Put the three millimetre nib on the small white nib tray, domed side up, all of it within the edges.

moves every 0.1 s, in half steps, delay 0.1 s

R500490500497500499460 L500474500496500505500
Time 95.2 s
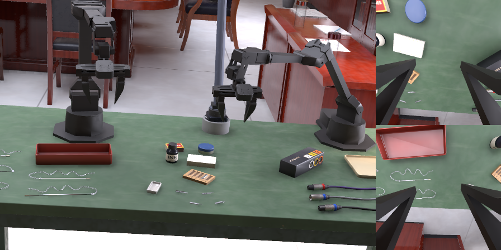C521 R451657677499600501600500510066 L550675709501600501599499510066

R514498500494504499460 L514476500
R539510502493508500460 L537476503
R572524502490514499460 L571470505
R602536500488520500460 L609452507
R621542497488524500461 L623448508
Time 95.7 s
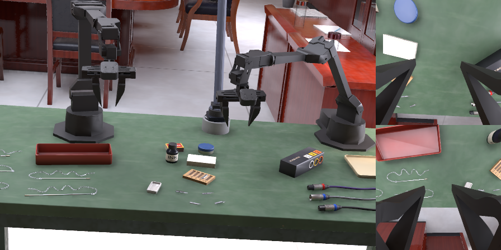C521 R457659677500600498600501504034 L556679710504600502599496510066

R631544494488526500500 L619452508
R634544496488524500500 L591458506
R636542495486524500500
R638540494486524500500
R638540494486526500500
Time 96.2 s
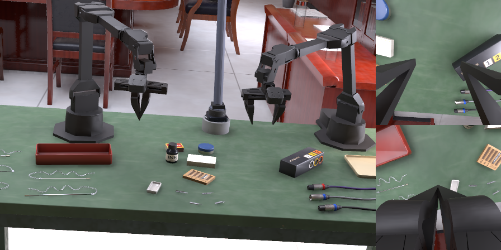C521 R481668677497600492599502485000 L574677712502600502599497510066

R639542495486526500500
R637544497487526499500 L503466498
R634546496486526497500
R633550494486524497500
R628556493487524499500
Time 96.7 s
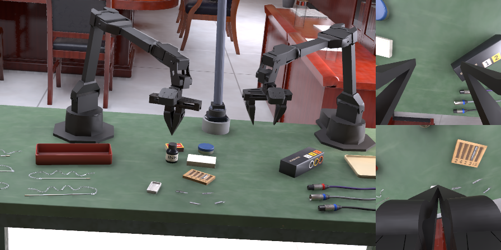C521 R505678677494599486594501465000 L574677712503600502599497510066

R624562495488524500500
R605562493488522500500
R579556491490516499500
R550538490
R530518488
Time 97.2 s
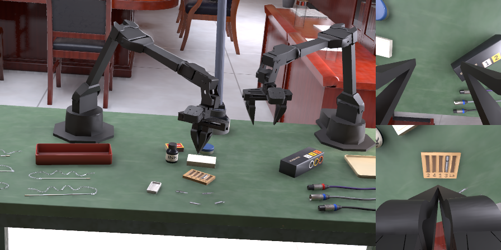C521 R524692676490598481587500451000 L574677712503600502599497510066

hold
hold
R512490493
R511504488493504497500
R514522482492506498500
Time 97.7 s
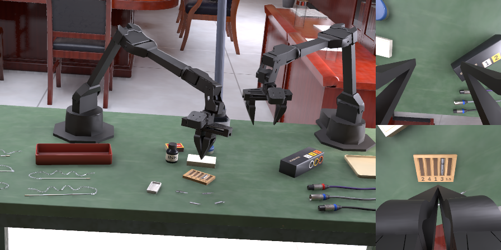C521 R526695675490598481587500451000 L574677712503600502599497510066

R514538477490510499500
R514542477488510500500
R514518482485506495500
R514490489480502491500
R510480494479500489500
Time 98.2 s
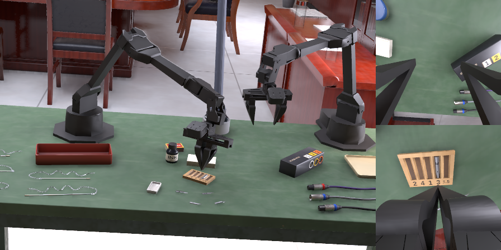C521 R528702672488596476584497445000 L574677712503600502599497510066

R509480499479500489500
hold
R510460496
hold
hold
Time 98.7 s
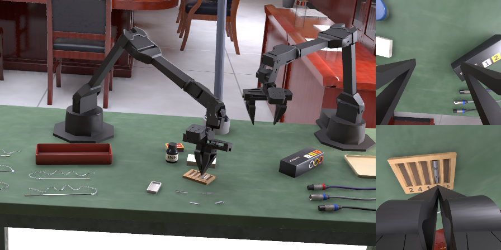C521 R528706673488594469584493446000 L574677712502600502599497510066

R508458495488498489500
R510462496487498487500
R510468496484498486500
R511468498
R510466496488498489500
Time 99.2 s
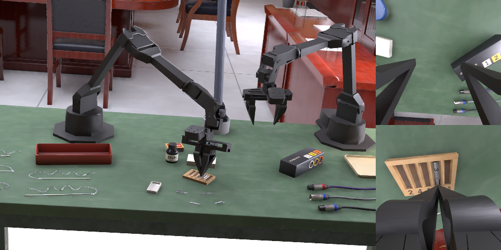C521 R527708673490594466584489446000 L574677712502600502599497510066

hold
hold
R512458500
R515458505494500490500
R517458508
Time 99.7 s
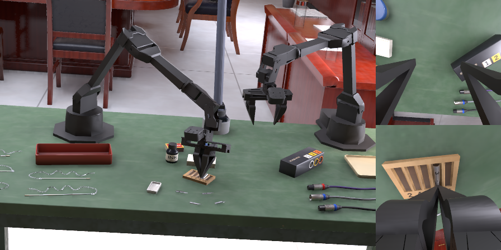C521 R528708673491593464584487447000 L574677712502600502599497510066

R519458512493500488500
R519456512
R520456513
R520456513491498489500
R519456512
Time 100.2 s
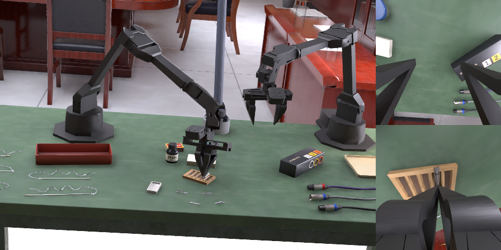C521 R529708675492593463583486446000 L574677712502600502599497510066

R517456508
hold
hold
hold
R512458500
R513458501
